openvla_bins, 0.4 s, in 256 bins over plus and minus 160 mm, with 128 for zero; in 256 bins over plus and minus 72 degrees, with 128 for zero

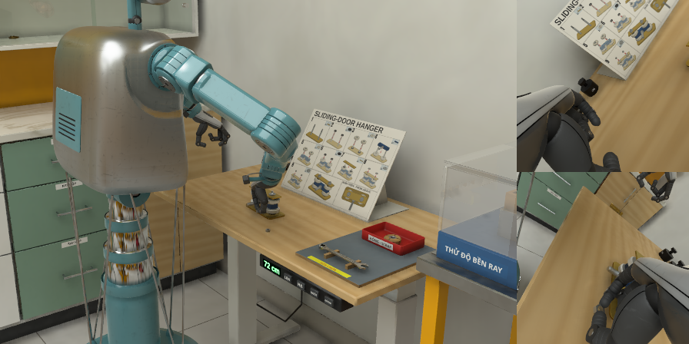R 4 122 1933, 0 95 30, -27 -29 92, 2, tips 18 34 106, 19 57 108, 7 45 62. L -162 -85 2256, 0 95 31, -96 9 -27, 27, tips 16 -18 106, 17 -76 107, 6 -44 74. Base. Camera 749, 0 -95 -31

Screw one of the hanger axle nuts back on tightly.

127 87 141 128 92 117 0 128 128 128 128 128 128 128 128 128 128 128 128 128 128 128 72 128 128 128 128 128 128 128 128 128 128 128 128
